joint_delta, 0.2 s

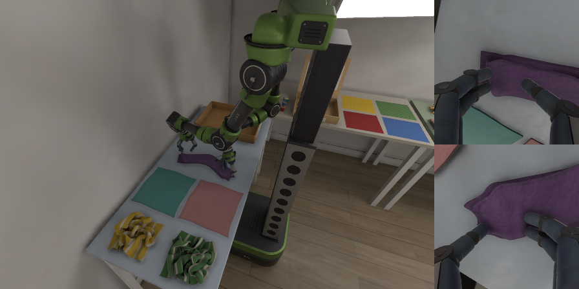R joints -54 -5 91 40 -87 86, 224 94 821, 0 0 -100, 82 -57 0, 49, tips 0 -34 145, 12 33 146, -12 33 147. L joints -16 17 72 24 -113 46, 513 61 868, 11 3 -99, -90 -43 -11, 40, tips 0 29 146, 12 -28 147, -12 -28 147. Torso joints 746. Base. Camera -19 896 1760, 27 -70 -66, -93 -36 0

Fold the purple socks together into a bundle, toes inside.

R500501495500503497500t500501500i500500500m500499500 L500500499500500500499i500500500m500500500 B500500500
